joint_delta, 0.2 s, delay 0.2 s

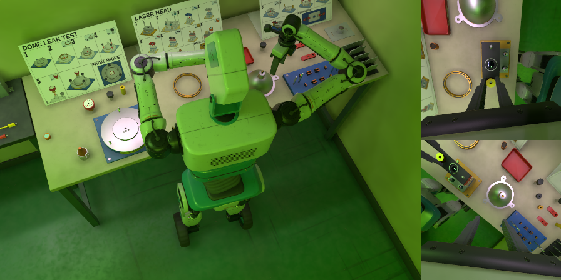R joints 116 76 -88 122 -69 109 -169, 329 -334 1111, 0 0 -100, 63 -78 0, 62. L joints 95 2 -87 100 -84 92 23, 335 -68 1008, 0 0 -100, -97 -25 0, 25. Torso joints 398. Base. Camera -540 285 2506, 39 -16 -91, -28 -96 5

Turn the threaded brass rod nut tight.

R500499500499500500500500 L485501512501488512001488 B500500500
